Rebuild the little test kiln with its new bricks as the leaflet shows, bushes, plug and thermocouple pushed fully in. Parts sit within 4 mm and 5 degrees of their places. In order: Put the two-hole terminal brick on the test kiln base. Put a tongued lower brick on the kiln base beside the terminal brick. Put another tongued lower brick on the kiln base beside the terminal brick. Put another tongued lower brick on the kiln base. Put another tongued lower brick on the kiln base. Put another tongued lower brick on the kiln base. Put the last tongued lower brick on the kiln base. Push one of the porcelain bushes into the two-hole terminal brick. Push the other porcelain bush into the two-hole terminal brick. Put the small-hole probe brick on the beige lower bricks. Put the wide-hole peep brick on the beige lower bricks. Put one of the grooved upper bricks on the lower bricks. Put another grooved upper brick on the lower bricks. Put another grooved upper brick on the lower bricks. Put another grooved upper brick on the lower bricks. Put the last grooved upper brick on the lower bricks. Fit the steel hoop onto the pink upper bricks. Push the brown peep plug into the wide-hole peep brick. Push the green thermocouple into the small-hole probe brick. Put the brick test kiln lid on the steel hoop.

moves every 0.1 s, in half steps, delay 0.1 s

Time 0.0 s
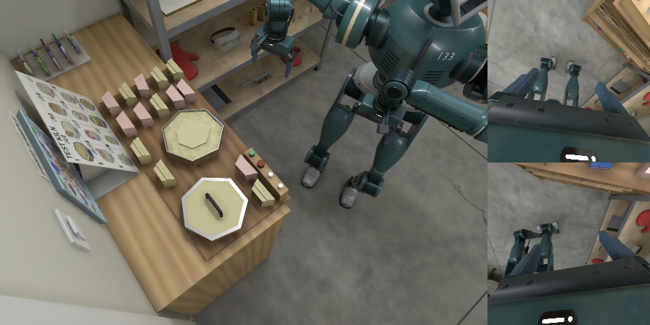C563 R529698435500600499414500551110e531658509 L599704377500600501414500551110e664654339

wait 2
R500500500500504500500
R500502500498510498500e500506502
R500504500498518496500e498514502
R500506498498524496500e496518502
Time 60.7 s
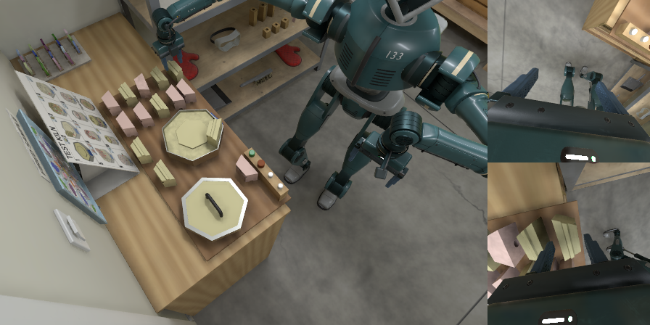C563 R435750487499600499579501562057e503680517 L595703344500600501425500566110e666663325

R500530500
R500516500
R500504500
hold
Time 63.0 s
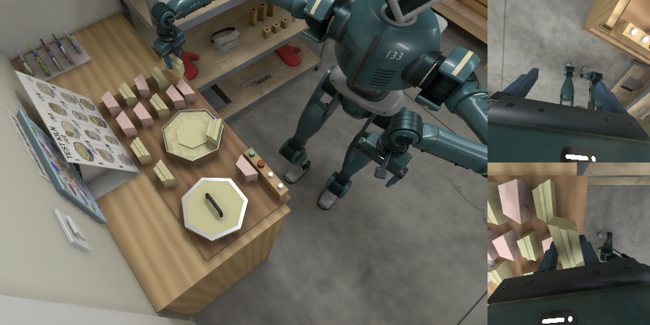C563 R441732470499600499561502579040e502678516 L595703344500600501425500566110e666663325

R542456383500452498500e473492444
R542466383500452500500
R542480383500452500500
R544492379500450500500
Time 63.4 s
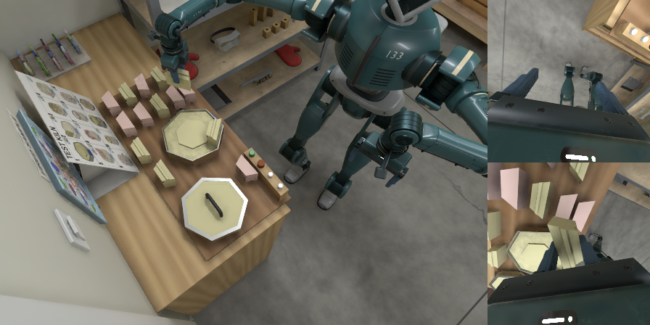C563 R450723445500600499530501595040e496677504 L595703344500600501425500566110e666663325

R546496375500448500500
R544498375500450500500
R544498379498450500500
R538500397498454500500e495492418
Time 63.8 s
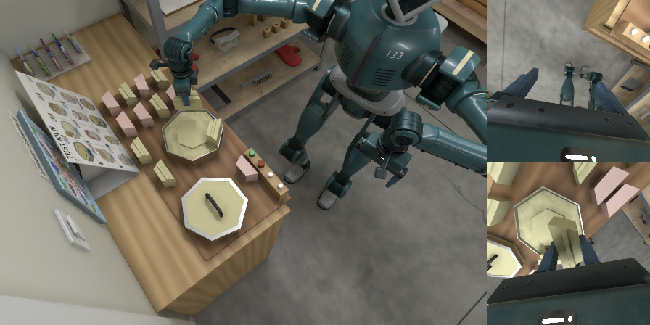C563 R459722419500600499493501600040e492678486 L595703344500600501425500566110e666663325

R531500417500462500500
R523500434500472500500
R521502442500478500500
R521504444498478500500
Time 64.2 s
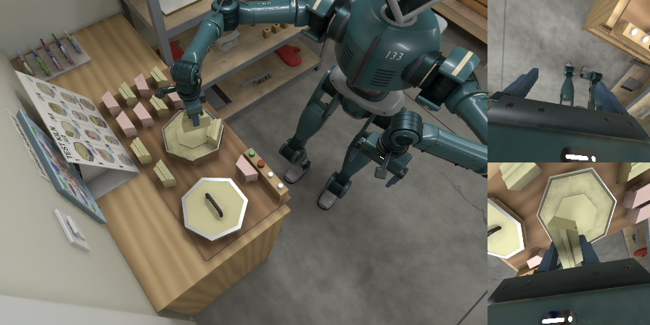C563 R466722399500600499465501594040e492676470 L595703344500600501425500566110e666663325

R521506444498478500500
R513514460500486500500
R508522480500494500500
R502516494
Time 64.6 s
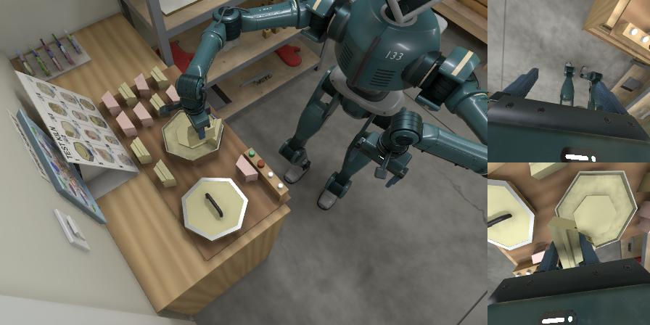C563 R470724388500600499452501588040e493677460 L595703344500600501425500566110e666663325

hold
hold
hold
hold
hold
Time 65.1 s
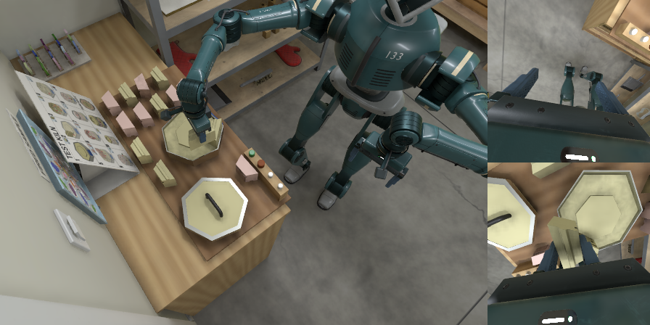C563 R470726388501600499451501587040e494678459 L595703344500600501425500566110e666663325

hold
hold
R500498502
hold
R500498500
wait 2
R500504498
